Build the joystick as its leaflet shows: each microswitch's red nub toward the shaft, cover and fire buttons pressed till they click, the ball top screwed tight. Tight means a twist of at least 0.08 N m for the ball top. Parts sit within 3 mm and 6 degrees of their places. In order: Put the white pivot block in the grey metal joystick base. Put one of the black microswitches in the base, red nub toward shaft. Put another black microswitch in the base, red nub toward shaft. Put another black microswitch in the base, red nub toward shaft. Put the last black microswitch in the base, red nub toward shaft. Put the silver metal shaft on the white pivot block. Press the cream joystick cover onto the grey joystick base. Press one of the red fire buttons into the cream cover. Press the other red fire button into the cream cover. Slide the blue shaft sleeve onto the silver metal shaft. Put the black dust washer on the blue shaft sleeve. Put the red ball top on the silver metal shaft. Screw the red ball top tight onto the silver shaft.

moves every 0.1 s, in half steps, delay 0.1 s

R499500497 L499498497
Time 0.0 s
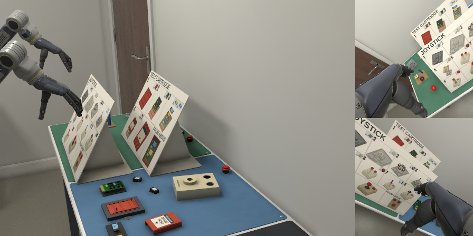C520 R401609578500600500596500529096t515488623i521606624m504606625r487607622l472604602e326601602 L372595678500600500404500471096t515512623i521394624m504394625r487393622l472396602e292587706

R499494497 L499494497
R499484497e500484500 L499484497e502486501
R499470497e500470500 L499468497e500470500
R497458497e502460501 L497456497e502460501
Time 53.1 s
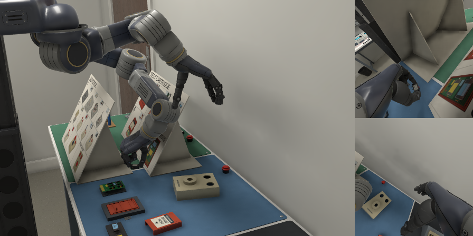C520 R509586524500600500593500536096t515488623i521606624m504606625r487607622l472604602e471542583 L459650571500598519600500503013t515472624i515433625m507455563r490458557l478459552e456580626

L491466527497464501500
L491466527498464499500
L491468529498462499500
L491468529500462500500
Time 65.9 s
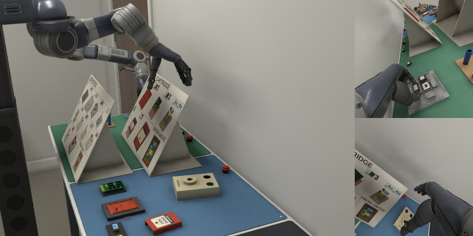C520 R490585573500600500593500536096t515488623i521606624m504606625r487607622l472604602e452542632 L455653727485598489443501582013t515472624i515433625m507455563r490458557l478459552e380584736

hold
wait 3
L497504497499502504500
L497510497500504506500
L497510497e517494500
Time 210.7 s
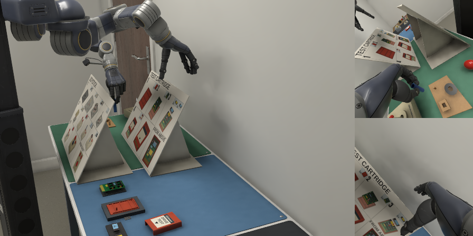C520 R496585606500600500580500559096t515488623i521606624m504606625r487607622l472604602e444542653 L430634706501600498457502590006t515463624i524443626m506443625r490459557l478459552e354548744

L567454558498486499500e538494499
L563462560498486499500e534500498
L552476554498488499500e530506497
L539490542498492499500e530512497
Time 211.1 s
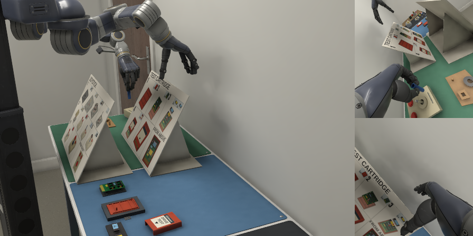C520 R496585606500600500580500559096t515488623i521606624m504606625r487607622l472604602e444542653 L444625719502600496448504585005t515463624i524443626m506443625r490459557l478459552e362548743

L522504524500496497500e520512497
L508514509501498498500
L502512501
L500508497
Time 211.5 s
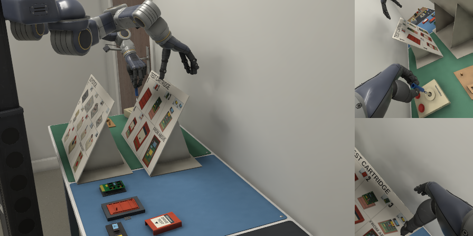C520 R496585606500600500580500559096t515488623i521606624m504606625r487607622l472604602e444543653 L449626724503600496445505583005t515463624i524443626m506443625r490459557l478459552e364550743

hold
hold
hold
hold
hold
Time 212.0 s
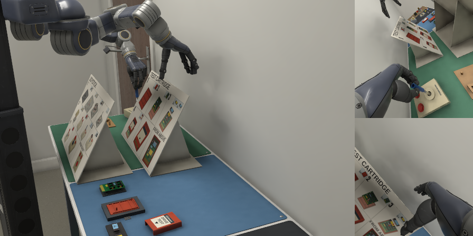C520 R496585606500600500580500559096t515488623i521606624m504606625r487607622l472604602e444543653 L449627724503600496445505584005t515463624i524443626m506443625r490459557l478459552e364550743

hold
L497506498502500504500
L497514500502500507500t503493498i499505498m500502499r500499500
L497518500501500506500
L498522499
L500528497
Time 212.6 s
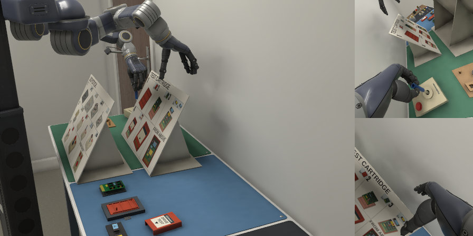C520 R496585606500600500580500559096t515488623i521606624m504606625r487607622l472604602e444543653 L448630724499600497445502584005t515464624i524443625m506443625r490458557l478459552e366552743

L497534498
L497540498e508522496
L500542497e516522495
L501538498
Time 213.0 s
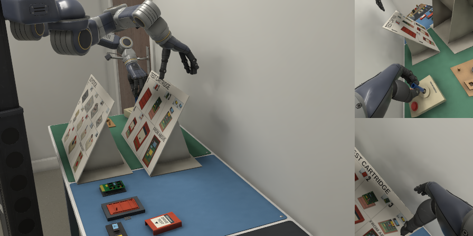C520 R496585606500600500580500559096t515488623i521606624m504606625r487607622l472604602e444542653 L448639724499600497445502584005t516463624i524443625m506443624r490458557l478459552e368557742

L500532497
L498522496
L498514499
L498506499
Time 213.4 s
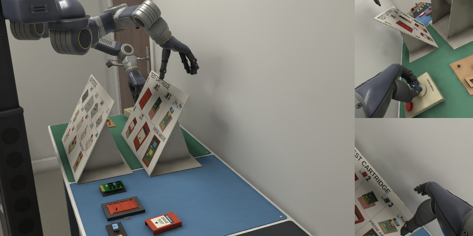C520 R496585606500600500580500559096t515488623i521606624m504606625r487607622l472604602e444542653 L448645724499600497445502584005t516463624i524443625m506443624r490458557l478459552e369561741

hold
hold
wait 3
Lt501497499i499503499m500501500
Lt500501500i500501500m500501500
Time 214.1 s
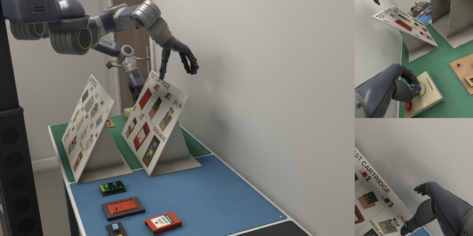C520 R496585606500600500580500559096t515488623i521606624m504606625r487607622l472604602e444542653 L448646724499600497445502584006t516464624i524443625m506443625r490458557l478459552e369561741

L500496497t500502500i500498500m500498500
L500492497t500502500i500497500m500497500
L498478499t500503500i500496500m500495500
L498462499t500507500i500492500m500492500r500500502l500500502
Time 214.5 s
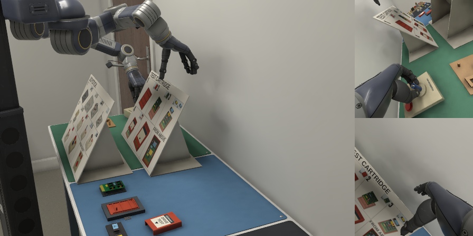C520 R496585606500600500580500559096t515488623i521606624m504606625r487607622l472604602e444542653 L449644724499600497445502584011t515466624i524441625m506440625r490458557l478459552e369560741

L498458499m500494500r500500503l501502503e499470504
L498462496r500501504l500501503
L500478497r500500504l501502503
L498492499l501502503
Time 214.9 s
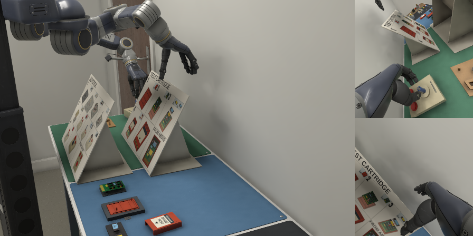C520 R496585606500600500580500559096t515488623i521606624m504606625r487607622l472604602e444542653 L448636724499600497445502584023t515472624i524434625m506434625r490459561l478460555e368555742

Lr500500502l501501503
Lr500500502
hold
Lt500504501i500494502m500503498r500500501
Lt499516502i497481503m499515486r500501501
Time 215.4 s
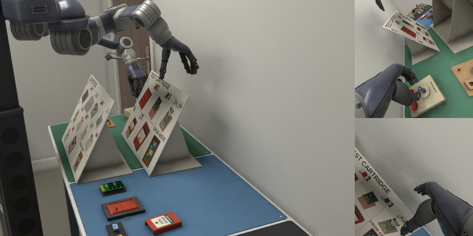C520 R496585606500600500580500559096t515488623i521606624m504606625r487607622l472604602e444542653 L448636724499600497445502584024t515473624i524434625m506434625r490458564l479461558e367555742

Lt500529501i496470501m499521470l500500501
Lt500534498i492469497m500518459r500501501
Lt501525496i494479495m501508466r500501501
L500498497m501502483
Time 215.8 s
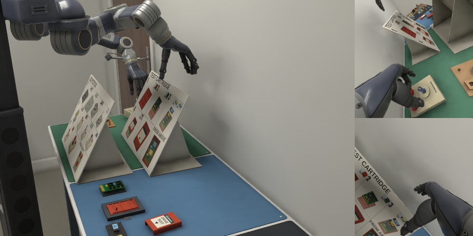C520 R496585606500600500580500559096t515488623i521606624m504606625r487607622l472604602e444542653 L448636724499600497445502584060t515504625i518401626m505457588r490459565l479461559e367555742

Li498495498m501501494
Lm500500496
Lm500499497
hold
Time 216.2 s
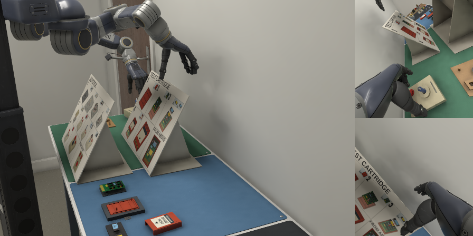C520 R496585606500600500580500559096t515488623i521606624m504606625r487607622l472604602e444542653 L448636724499600497445502584070t515512623i515397625m506457575r490460566l479461559e367555742

hold
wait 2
L481494486500504500500t499496502i500502501
L459492474503508500500t500485502i500510501
L437502460503514500500t500482498i500512501e458490506
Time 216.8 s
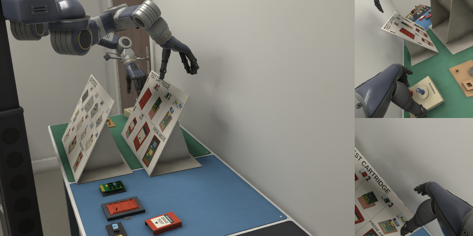C520 R496585606500600500580500559096t515488623i521606624m504606625r487607622l472604602e444542653 L444635721499600498448502585064t515508624i515400625m506456574r490460566l479461559e364554743

L418514449503518500500t500487497i500512497e449494504
L411524446503520500500t500492492i500510490e450496503
L410532447501520498500t501490485i501512482e450502500
L413538450501514498500t500493488i501510485e447510498
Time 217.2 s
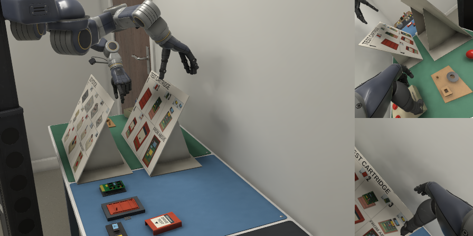C520 R496585606500600500580500559096t515488623i521606624m504606625r487607622l472604602e444543653 L426641711500600500461500592038t516490617i515418616m506456574r490460566l479461559e352553744

L418542453500508500500t500495491i500503492e451514496
L427544460t499499498i499500500e459518494
L442540471t500495498i500503500m500500498r500500498l500499499e469516494
L462530481t500500501i500501499m500500499r500499500l501500500
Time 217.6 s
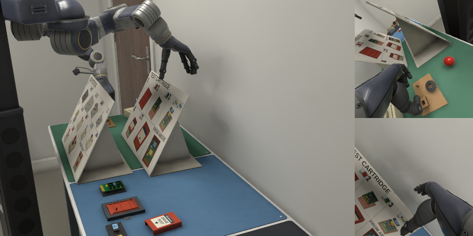C520 R496585606500600500580500559096t515488623i521606624m504606625r487607622l472604602e444543653 L411649703500600500464500593031t516485608i516422609m506456574r490460566l479461559e343555743

L477520488t500498500i500503498m500500498r500500499l500500499
L488512493t500500499i500499500m500500501r500500501l500500501
L494508495
hold
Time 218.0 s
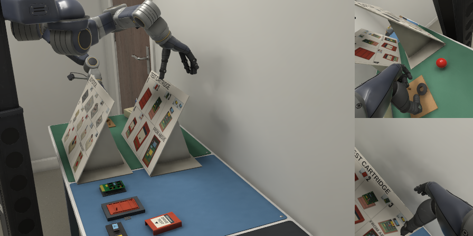C520 R496585606500600500580500559096t515488623i521606624m504606625r487607622l472604602e444543653 L406654701500600500464500593028t516483607i516424608m506456574r490460566l478461559e340557742

hold
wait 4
L498512499
L498526499
L500532497
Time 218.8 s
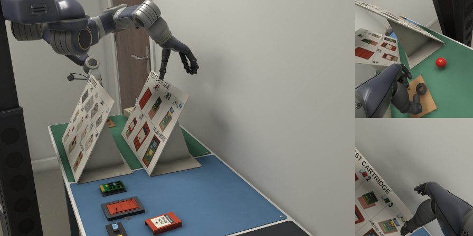C520 R496585606500600500580500559096t515488623i521606624m504606625r487607622l472604602e444543653 L406656701500600499464500593028t516483607i516423608m506456574r490460566l478461560e340560742

L500532497e511522498
L498530499
L498524499
L500512497
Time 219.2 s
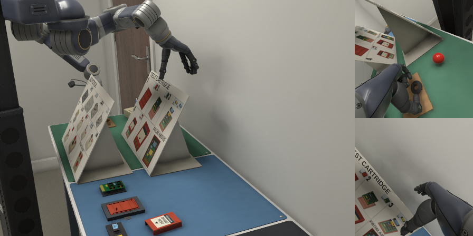C520 R496585606500600500580500559096t515488623i521606624m504606625r487607622l472604602e444543653 L406663701500600499464501593028t516483607i516423608m506456574r490460566l478461560e341565741

hold
hold
Lt501495500i500504500
Lt501494500i500505500
Li501505500
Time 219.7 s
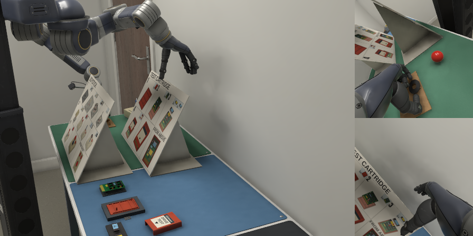C520 R496585606500600500580500559096t515488623i521606624m504606625r487607622l472604602e444543653 L406664701500600500464500593025t516481607i516425608m506456574r490460566l478461560e342565741

Li501505500
Li501505500
Lt500504499i500501499
L498500499t500500499i500502499m500500499r500500499l501500499
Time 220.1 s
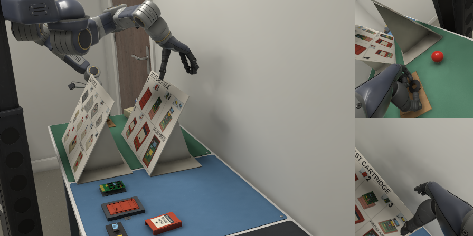C520 R496585606500600500580500559096t515488623i521606624m504606625r487607622l472604602e444543653 L406664701500600500464500593020t516478607i517430608m506456574r490460566l478461560e342565741

Lt500499499m500500497r500500497l501500497
Lt500496499i500504499
Lm500500497r500500497
Lm500500497r500500497l500500498
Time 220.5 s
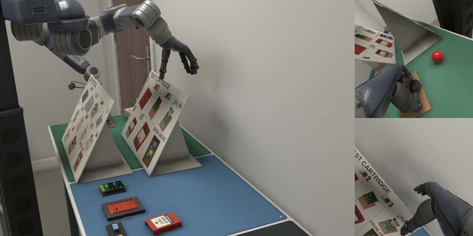C520 R496585606500600500580500559096t515488623i521606624m504606625r487607622l472604602e444543653 L406664701500600500464500593020t516478606i517431607m506456572r490460564l479461557e342565741

Lm500500497l500500498
Lm500500497r500500497l500500498
L500498497m500500497r500499498l500499498
L501488498
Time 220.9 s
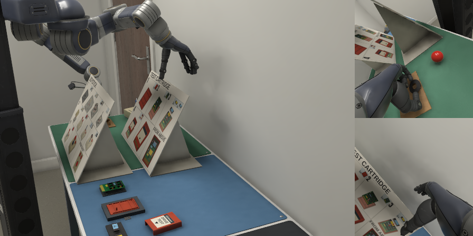C520 R496585606500600500580500559096t515488623i521606624m504606625r487607622l472604602e444543653 L406664701500600499464500593019t517478607i517430608m506456568r490460560l479461555e341565741

L504476501
L518462506m500500499r500499499l500499499
L536452515e526468509
L556444525
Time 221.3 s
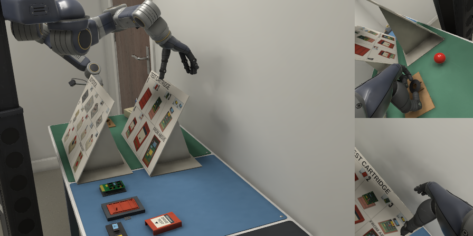C520 R496585606500600500580500559096t515488623i521606624m504606625r487607622l472604602e444542653 L409658703500600500464500593019t517477606i517430608m506456566r490459559l478459553e344560742

L573442532
L581444538499494504500e558480506
L583450542496486509500e568482503
L586456545494482511500e568492499
